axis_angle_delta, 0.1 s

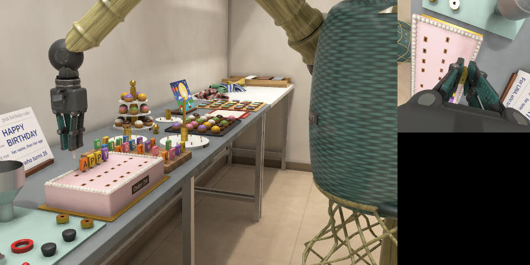R 826 -102 164, 1 0 -100, 92 -40 1, 11. Base. Camera 542 973 447, -5 -97 -23, -100 6 0

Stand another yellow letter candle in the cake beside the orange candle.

position: 0.0 0.0 -1.9; gripper: 0.0
base: 0.0 0.0 0.0
